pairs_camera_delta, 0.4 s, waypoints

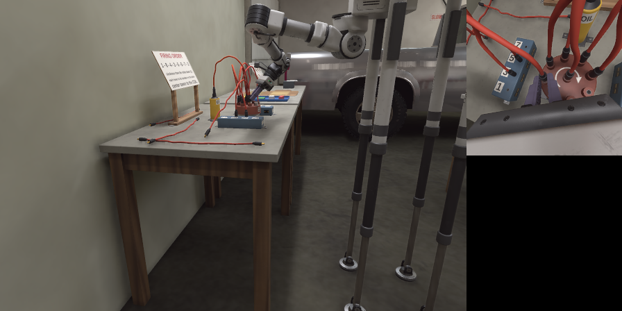R 93 -285 1456, -64 76 9, -23 -30 92, 14. Base. Camera 1102, -3 -95 -31

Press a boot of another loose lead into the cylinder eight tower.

position x=+0 y=+9 z=+3 rotation rx=+0.0 ry=+0.3 rz=-1.2 grip=-14 | base forward=+1 left=+0 turn_left=+0.0
